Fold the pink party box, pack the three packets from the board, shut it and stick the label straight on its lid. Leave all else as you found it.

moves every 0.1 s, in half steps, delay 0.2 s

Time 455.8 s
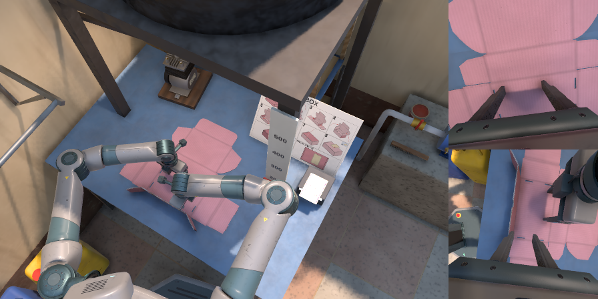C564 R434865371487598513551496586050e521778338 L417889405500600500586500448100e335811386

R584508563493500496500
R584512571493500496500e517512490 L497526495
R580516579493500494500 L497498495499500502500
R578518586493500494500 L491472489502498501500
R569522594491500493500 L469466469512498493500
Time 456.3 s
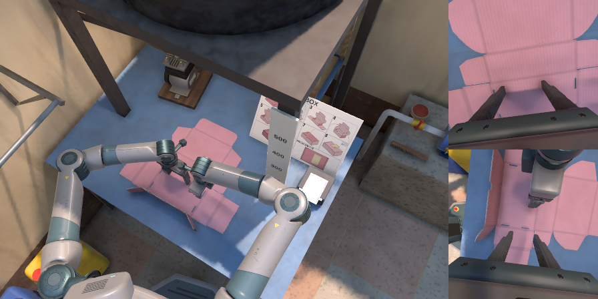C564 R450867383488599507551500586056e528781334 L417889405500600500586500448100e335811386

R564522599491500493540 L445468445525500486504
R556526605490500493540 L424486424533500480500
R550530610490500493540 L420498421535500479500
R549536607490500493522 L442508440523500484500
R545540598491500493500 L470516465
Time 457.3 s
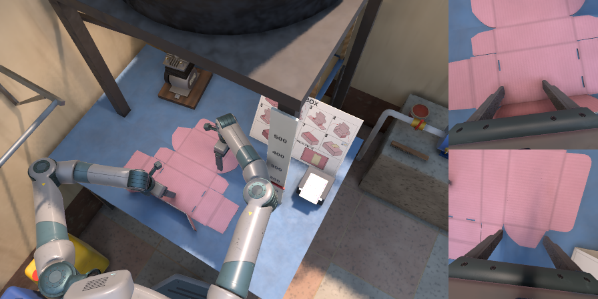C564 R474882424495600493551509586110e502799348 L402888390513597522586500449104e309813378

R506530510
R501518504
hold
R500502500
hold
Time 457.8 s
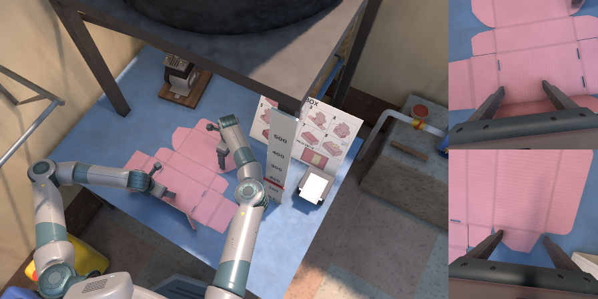C564 R475888426496600494551507586110e498803349 L402888390513596523586500449104e309813378

hold
hold
hold
R499500498
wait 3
R497502497498500499500
R494506492
R491506487
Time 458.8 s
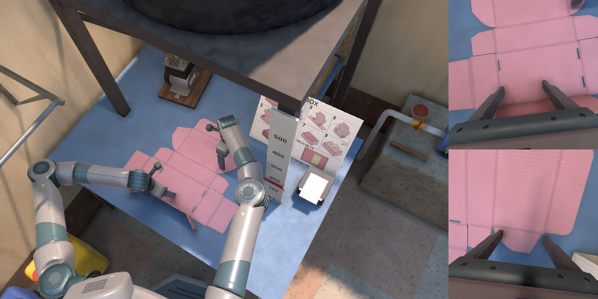C564 R474888426496600494551507586110e498804349 L402888390513597522586500449104e309813378

R490502485
R492500485
R493496488
R495488488
R493480488
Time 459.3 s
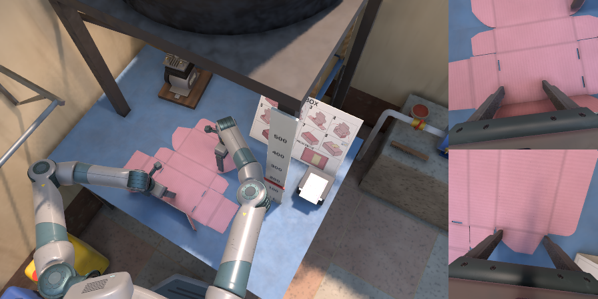C564 R473889424497600494551506586112e500803349 L402888390513597522586500449104e309813378

R491470487 L499530498
R491462489
R487452486
R485444481
R480438474
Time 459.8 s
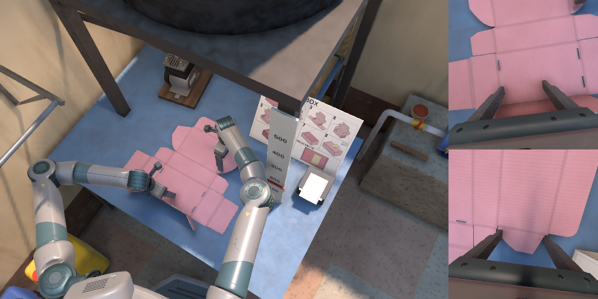C564 R473883423497600495552506585113e503798348 L402888390513597522586500448104e309813378

R476436466
R470434458e519452491
R467442455495496503507
R481476478
R501516511
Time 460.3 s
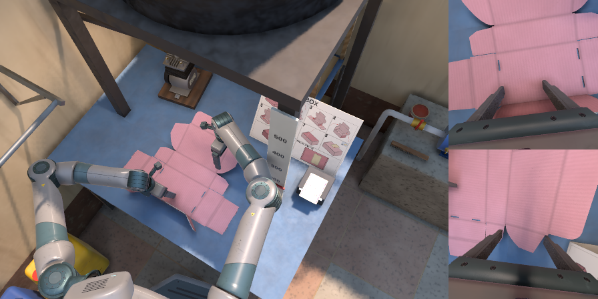C564 R471871420498600496553504585113e508790346 L402888390513597522585500448104e309813378

R514550533
R518564538
R522564539 L499530498
R521564535
R514568523
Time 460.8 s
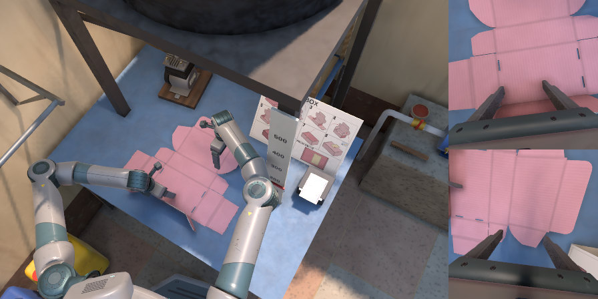C564 R471875422496600493551508586110e502795348 L402888390514597522585500448104e309813378

R507568510
R504550501
R502526499
hold
hold
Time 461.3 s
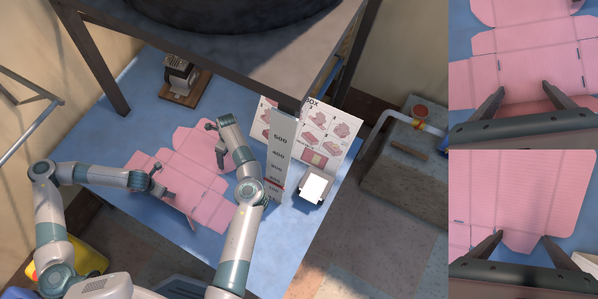C564 R473887425496600493551508586110e497803349 L402888390514597522585500448104e309813378

hold
hold
R501504496500502500500
R503508490
R500508485
R497508482499502502500
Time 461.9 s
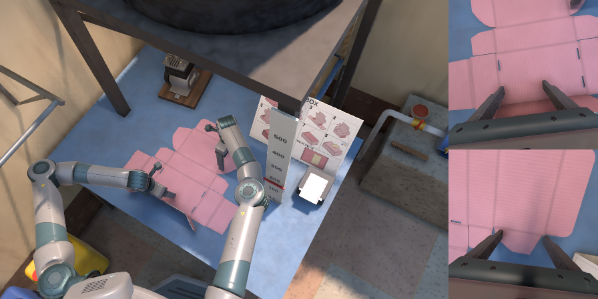C564 R474888425497600494551507586110e499803349 L402888390514597522585500448104e309813378

R494500486
R493496488
R494490490
R494482490
R494472490
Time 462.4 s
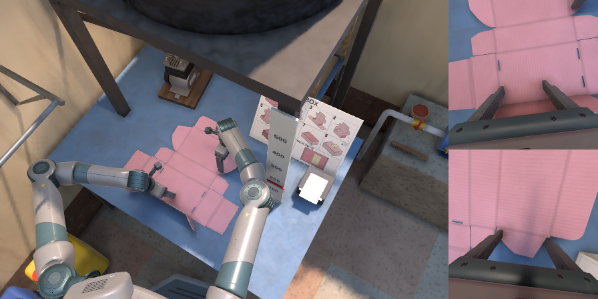C564 R473888423496600495552507585111e502802348 L402888390513597522585500448104e309813378

R494462490
R491454487
R490444485
R488438478
R483434472
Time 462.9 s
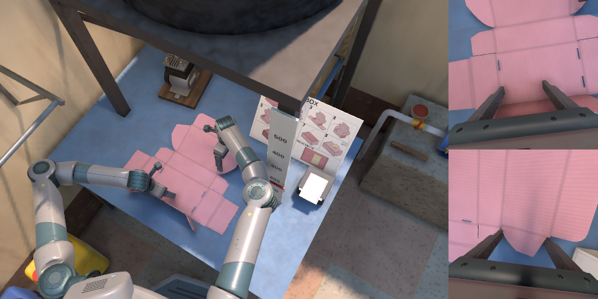C564 R472880421496600494552507585111e505796347 L402888390513597522585500448104e309813378

R477432464
R477440462
R491474487
R510514517
R523548538
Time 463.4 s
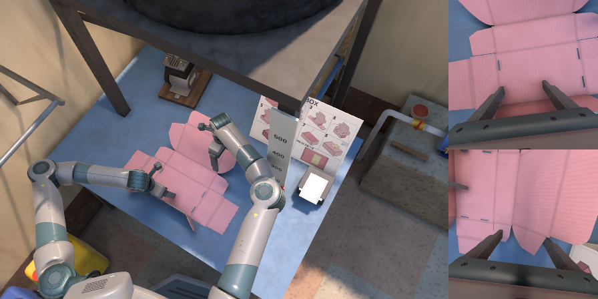C564 R469867416497600495552506585111e510788345 L402888390513597522585500448104e309813378

R524560540
R523562538
R522564533
R514568523
R507570512
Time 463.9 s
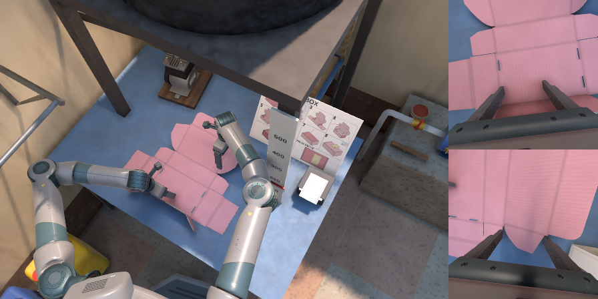C564 R473879423496600493552508585110e503797348 L402888390513597522585500448104e309813378

R503552503
hold
hold
hold
R496498491
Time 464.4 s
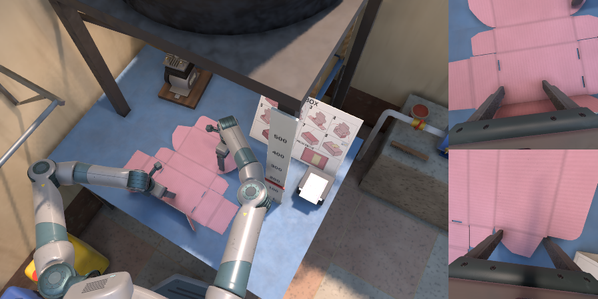C564 R474888424496600494552508585110e500803349 L402888390514597522585500448104e309813378

R492494483501500498500
R491480481
R492462483
R489444480
R484432475e523448492 Le502518499
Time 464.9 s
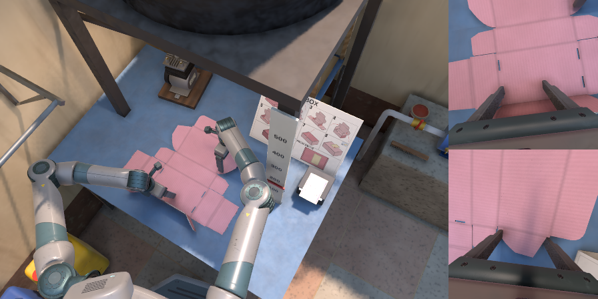C564 R473885422497600495552506585111e503800348 L402888390513597522585500448104e309813378

R483424472
R483424472499498502478
R481432470500498500500
R480440467502498501460
R475460458501500498477
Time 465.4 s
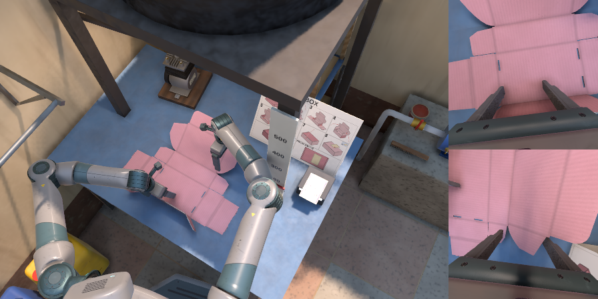C564 R470869418497600496552505585091e509788345 L402888390513597522585500448104e309813378

R471476455502500499475
R470500452503500497500
R470520452505498497478
R479524465
R487520480502500499500
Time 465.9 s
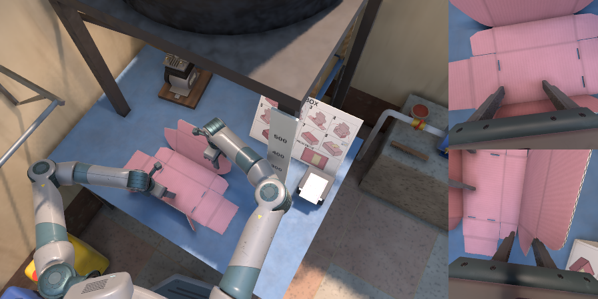C564 R465865409500600499552501585024e515783342 L402888390514597522585500448104e309814378

R494516490
hold
hold
hold
R500500500500500500476
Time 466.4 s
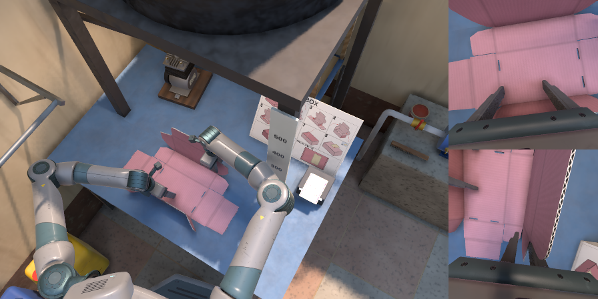C564 R463868406500600501552499585024e516783341 L402888390513597522585500448104e309814378

hold
hold
hold
R500492500
R500478500
R498456493
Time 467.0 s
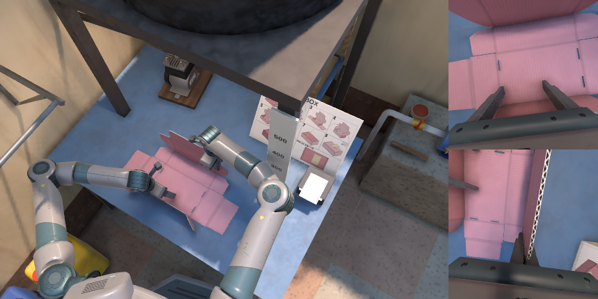C564 R463868406500600500552500585002e516783341 L402888390514597522585500448104e309814378

R492438485
R485428473
R476424460
R469430448
R460442435e506454485
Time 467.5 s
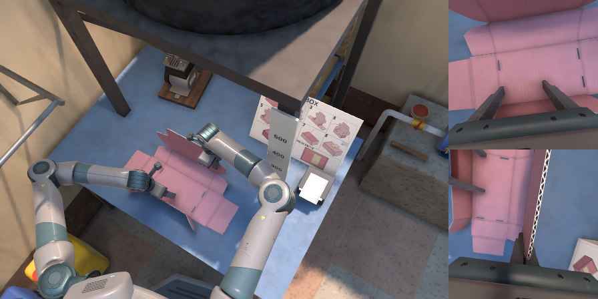C564 R462859403500600500552500585002e517778340 L402888390513597522586500448104e309814378

R455462423e506464487
R451482417e505474491 Le506512502
R451506417493498504500e501490496
R453526422e499506502
R459540430
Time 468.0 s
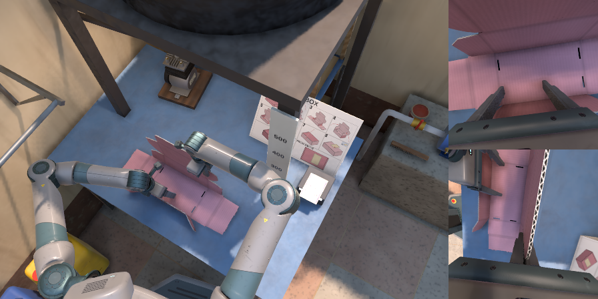C564 R453849388502600503552496585002e519768337 L402888390514597522585500448104e309813378

R464548442
R471550455 L500528500
R480550467 L500524500
R485546479 L500522500
R490546485 L500518500
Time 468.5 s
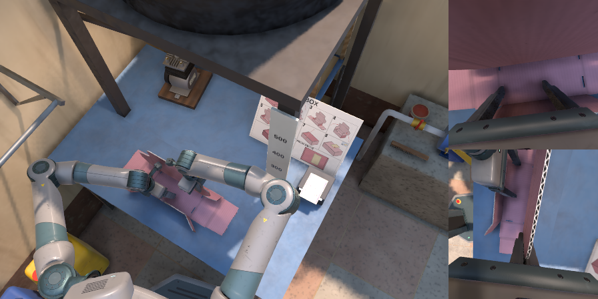C564 R446856377501600502552497585002e518770337 L402888390514597522585500447104e309813378

R491546487 L500516500
R494542490
hold
hold
R497522495493500502500
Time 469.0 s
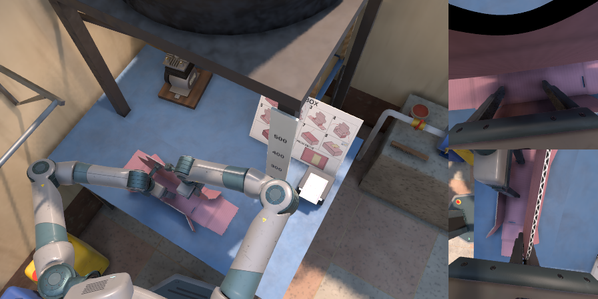C564 R444860375501600503552497585003e518772338 L402888390514597522585500447104e309813378

R500508500
R503492505
R507478512
R511466520
R515460527
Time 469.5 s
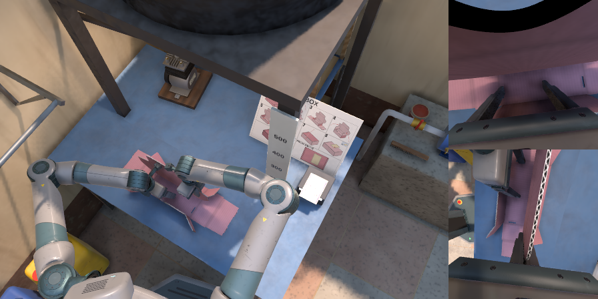C564 R445860375500600502552498585002e518772338 L402888390514597522585500447104e309813378

R521460535
R524462540
R525468544
R527476543
R523484538e495500503
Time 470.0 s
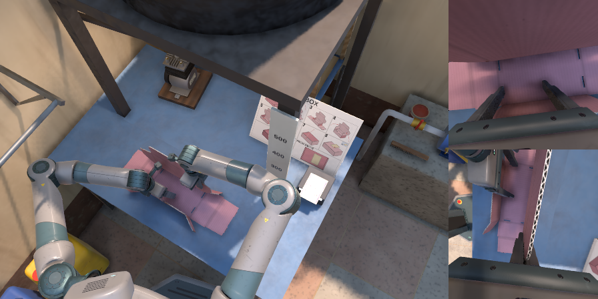C564 R449852383501600501552499585002e519769337 L402888390514597521585500447104e309812378

R519490530e495500503
R513498520501500498534e493500504
R507500512
R505502505
hold
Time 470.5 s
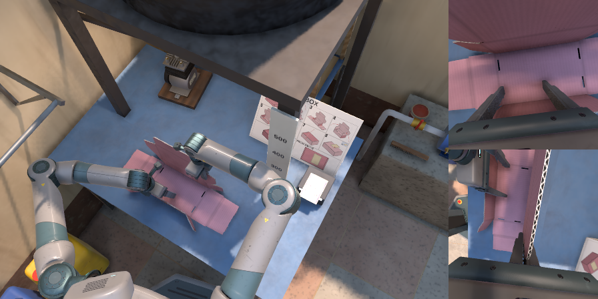C564 R453849390500600500552500585032e519769337 L402888390513597522586500448104e309813378

hold
hold
hold
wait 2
R535514481512500510500 L501522498
R565528462524498517514 L501528498
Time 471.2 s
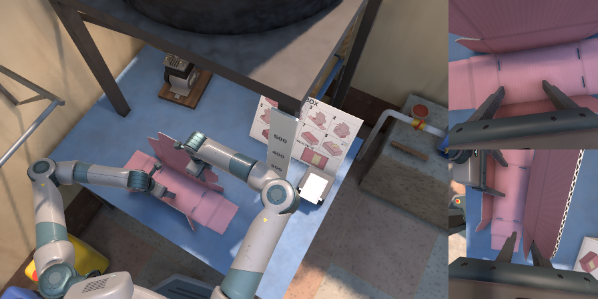C564 R453850390500600500552500585036e518769337 L402888390513597522586500448104e309813378

R587542450532498526500 L501530498
R582548452536496529500
R562556465534496528500
R541564478532494526514
R523572492532494526500e577578420
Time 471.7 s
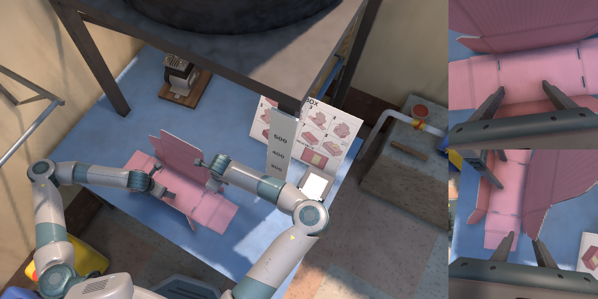C564 R468858382484596522551489585050e545778318 L402888390513597522586500448104e309813378

R512576501532494526500
R502574507532494526500
R493568510533494524500
R479560515527494522500
R465552519521494522500
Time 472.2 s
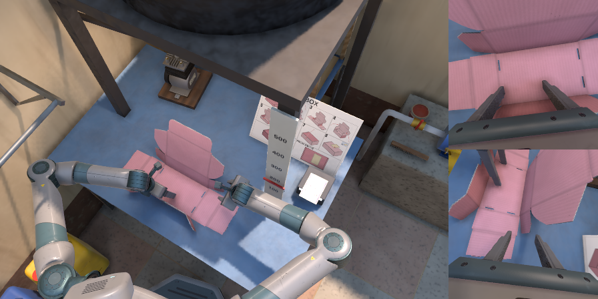C564 R471872382468586540550480584064e557792305 L402888390513597522586500448104e309813378

R453544526515494521500
R447538525511494520500
R448528500503496519500e489540509
R455518469495498519500e499524496
R457510444488498520500e506514487
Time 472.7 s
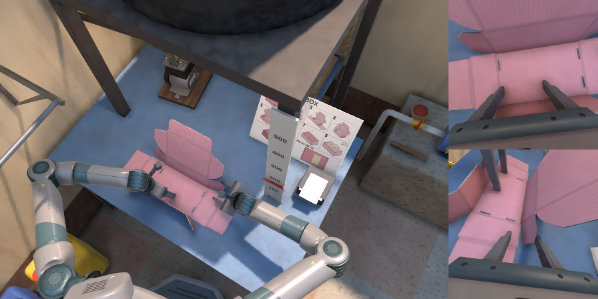C564 R462883386452573549550477583065e558810302 L402888390513597522586500448104e309813378

R455508438484498520500e506514487
R438504447479500521500e491514510
R417502464476500518500
R408502501480498513500
R419500529
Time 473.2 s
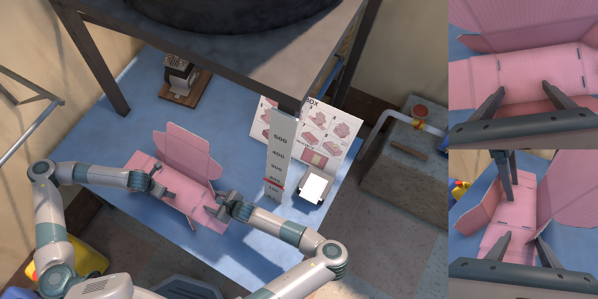C564 R450885375442570541552494585065e557813302 L402888390513597522586500448104e309813378

R466498503
R514498450e525502463
R554500405e557496414
R571500395500500500516e565490396
R579502433500500500500e554474411
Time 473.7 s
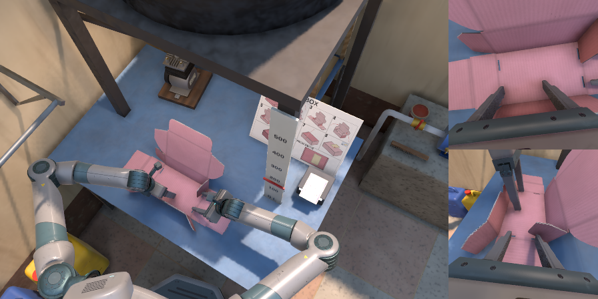C564 R443885372439571536552500586064e553815308 L402888390513597522586500448104e310813378

R577502472500500500536e539466434
R541500478e521476462
R496500455
R459500432
R444500432
